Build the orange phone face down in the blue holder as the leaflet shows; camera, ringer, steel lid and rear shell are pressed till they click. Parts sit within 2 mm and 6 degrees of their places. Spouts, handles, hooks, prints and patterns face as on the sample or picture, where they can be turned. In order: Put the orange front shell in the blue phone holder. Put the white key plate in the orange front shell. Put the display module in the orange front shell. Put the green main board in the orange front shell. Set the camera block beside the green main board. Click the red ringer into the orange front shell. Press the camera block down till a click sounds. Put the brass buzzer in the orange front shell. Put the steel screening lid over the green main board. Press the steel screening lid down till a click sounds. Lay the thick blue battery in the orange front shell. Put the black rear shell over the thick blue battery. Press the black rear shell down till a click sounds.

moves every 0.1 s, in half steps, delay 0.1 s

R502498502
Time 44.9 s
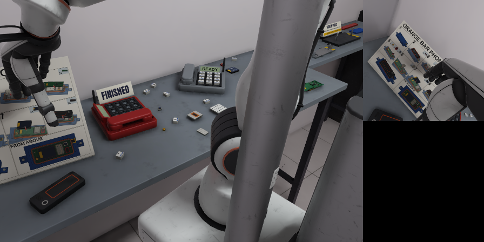C535 R419595399501600500429501570136t521485675i530648677m506649678r482650673l460647646e547510371

R502504502
R502516500e500516500
R502532500e500534500
R502544502e500544500
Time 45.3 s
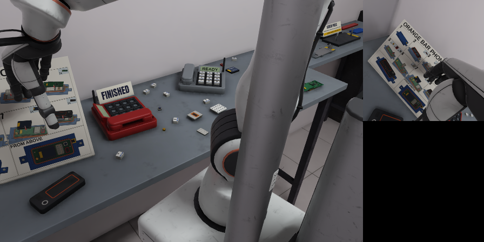C535 R419599398501600500429501570136t521485675i530648677m506649678r482650673l460647646e547513371

R500550502e498542500
R500548502e498540500
R502540500e500540500
R502538500e502540500
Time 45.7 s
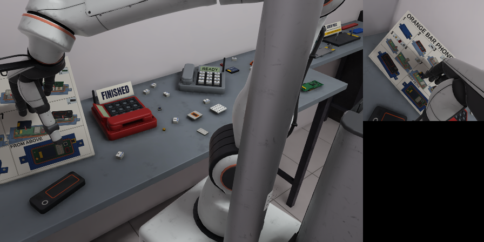C535 R419609399501600500429501570136t521485675i530648677m506649678r482650673l460647646e547522371

R502538500e500540500
R500536502e500540500
R500534502e502540500
R502530502e502540500
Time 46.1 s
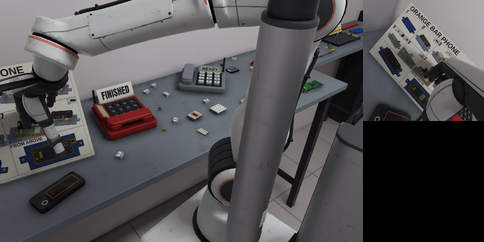C535 R419618399501600500429501570136t521485675i530648677m506649678r482650673l460647646e547531371

R502518500e504530499
R502504500
hold
hold
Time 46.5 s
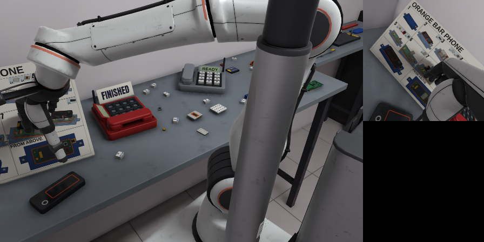C535 R419620398501600500429501570136t521485675i530648677m506649678r482650673l460647646e547535371

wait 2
Rm500498500
Ri497500500m500479499r500489502l500498501
Ri494500500m500443482r500447494l502472509
Ri493500499m502425449r502413457l508428497
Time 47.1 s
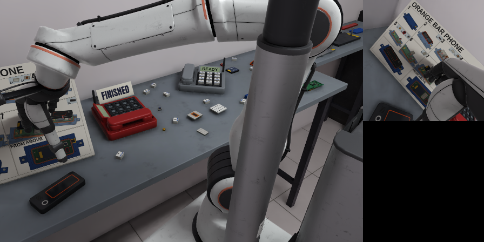C535 R419620398501600500429501570136t521485675i529649677m506642678r482647673l460646646e547535371

Ri495500499m503442434r504429429l510414458
Rm503475452r502469434l506446433
Rr501496467l502485452
Rm500499494l500502479
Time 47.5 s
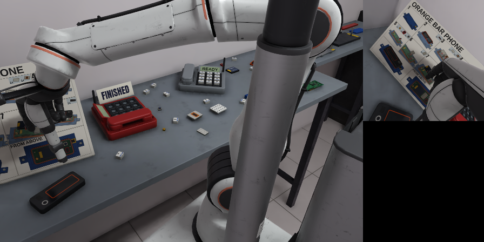C535 R419620398501600500429501570099t521484675i522648676m509562609r485557600l469553597e547535371

Rm500500498r500500497l501501494
Rl501501496
Rl501500497
hold
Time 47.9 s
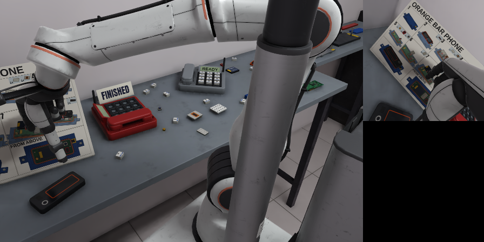C535 R419620398501600500429501570100t521484675i522648676m509562606r485557594l470555585e547535371

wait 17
B500499500
B497494500
B493485500
B488475500
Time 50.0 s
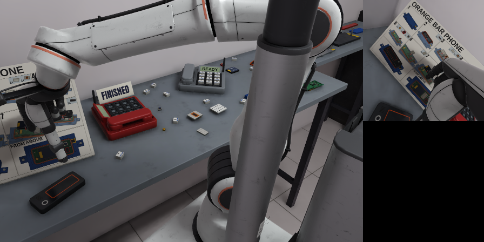C535 R420620399501600500429501570100t521484675i522648676m509562606r485557594l470555585e548535371

B484465500
B480457499
B477450499
B475445500
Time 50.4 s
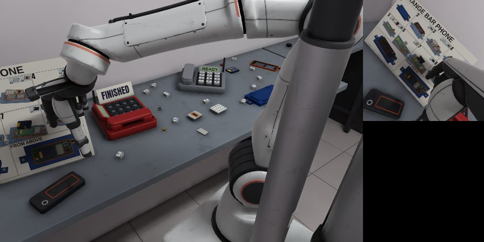C535 R438620406501600500429501570099t521484675i522648676m509562606r485557594l470555585e569535379

B474443500
B473442500
B473442499
B474444499
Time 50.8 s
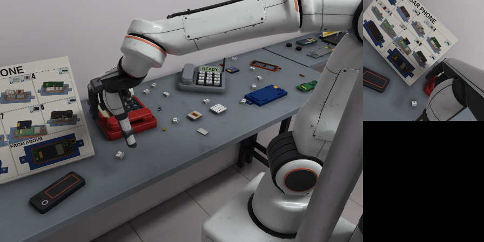C535 R464620416501600500429501570100t521484675i522648676m509562606r485557594l470555585e595535389

B475446500
B477451500
B481459500
R498500500 B485468500
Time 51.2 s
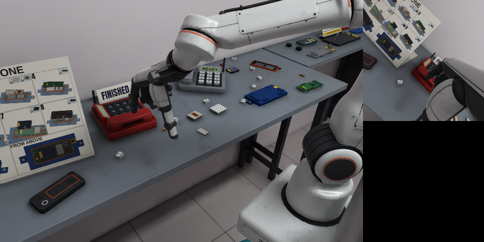C535 R488620425501600500429501570100t521484675i522648676m509562606r485557594l470555585e618535398

B489477500
B493486500
hold
hold
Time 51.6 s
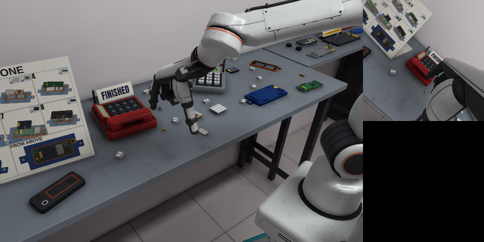C535 R497620428500600499429501570100t521484675i522648676m509562606r485557594l470555585e625535400

B500500500
R505500505t500504501i500488502
R513500516500504502500t500510501i500483502
R522504531500508502500t500512501i500483501
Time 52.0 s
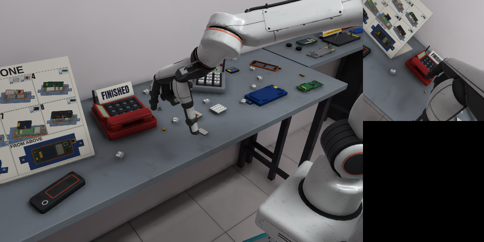C535 R497620429501600500429501571093t522487676i522640677m509562606r485557594l470555585e626535400

R533508549502512500500t500513500i500487500
R542510568502516500500t500512500i500487500
R550512581500518500500t500512500i500487500
R558512588500520500500t500513500i500487494
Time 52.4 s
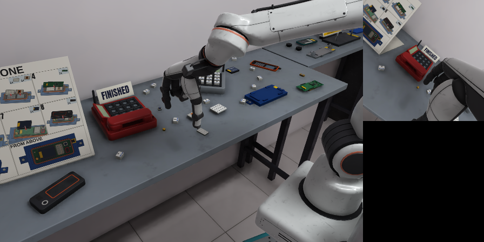C535 R505622441500600500437500577066t522504677i522620678m509562606r485557594l470555585e629536397

R560514591502522500500t500512500i500488487
R558512591504520499500t500510500i500494491
R558514590502520498500t500509495i500496491
R558514590502522498500t500510486i500497494
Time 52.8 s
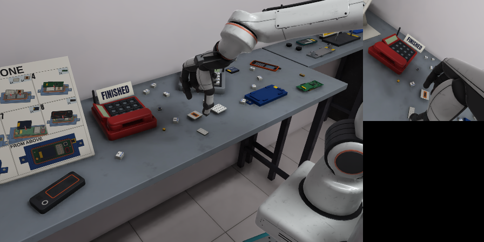C535 R517625460500600499449501586044t522519676i522606667m509562606r485557594l470555585e630536391

R558514590504522499500t501509489i500499500
R558514590504522499500t501510501i502491496m500500497r500500497l500501498
R558514590504522497500t499498503i500500498m500500499r501500500l500501500
R558514590504522497500t499500493m500500501r500500501l500500501
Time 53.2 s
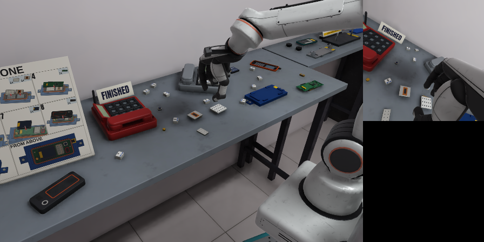C535 R530629480500600499464501593028t523531669i523599661m509562604r486557593l470556584e624535389

R558514590504522499500t499505494i500498501m500500499r500500499l501500499
R556514590504520499500t499498497i500501501m500500501r499500500l501500500
R558512591502520498500t500498497i500502500r500500501
R558514591502522498500r500500501
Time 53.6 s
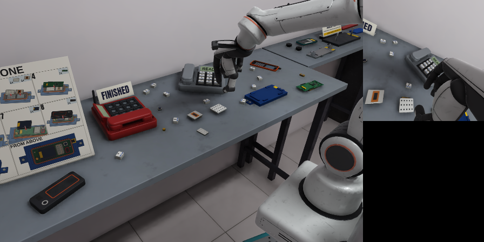C535 R541631497499600499477501597028t522532663i523600661m509562604r486557593l470556584e618534392

R558512588504522499500
R558514590504522499500
R558514590504522497500
R558514591504522497500
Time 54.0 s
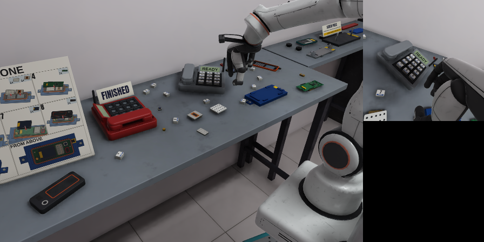C535 R555635518499600498495502600032t522529660i522604661m509562606r486557594l470556584e609534404

R556512590504520499500
R556512590504520499500
R558512591504522497500
R558512588504522497500
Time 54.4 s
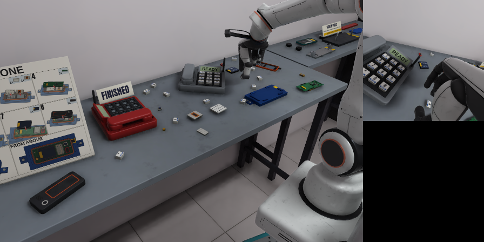C535 R566638536499600499508501600032t522529660i522604661m509562606r486557594l470556584e605535414

R558512590504522499500
R556512590504522499500
R558514590504520497500
R556514588504520497500
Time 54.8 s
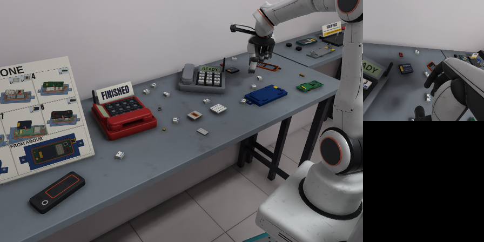C535 R580641558499600499526501597032t522529660i522604661m509562606r486557594l470556584e602540434

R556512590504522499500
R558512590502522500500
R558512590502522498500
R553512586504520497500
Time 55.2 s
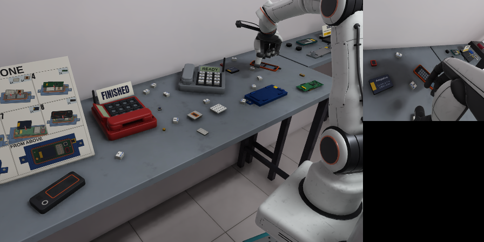C535 R593645577499600498541502591032t522529660i522604661m509562606r486557594l470556584e602549451

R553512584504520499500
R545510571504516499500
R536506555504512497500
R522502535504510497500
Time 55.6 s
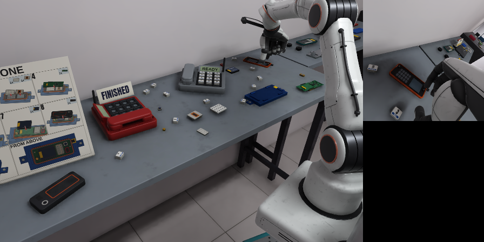C535 R604648594499600499553501585032t522529660i522604661m509562606r486557594l470556584e603560465

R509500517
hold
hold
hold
